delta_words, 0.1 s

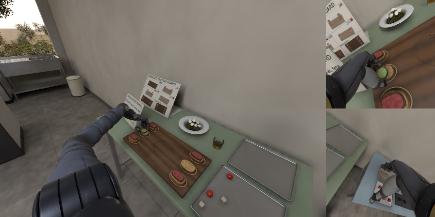R 514 307 -9, 0 100 0, 78 0 63, 96, tips 15 -12 123, 21 106 124, 4 106 125, -13 107 122, -28 104 102. L -130 569 680, 10 99 -9, -70 0 -72, 32, tips 15 -14 124, 15 -78 125, 7 -44 71, -10 -41 61, -22 -40 55. Base. Camera 620, 0 51 86, 100 0 0

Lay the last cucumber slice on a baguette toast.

R right 0t500500500 L right 5 up 17 near 7 cw 1 open 1t500501500i500500500m500500503r500501503l501501503 B500500500
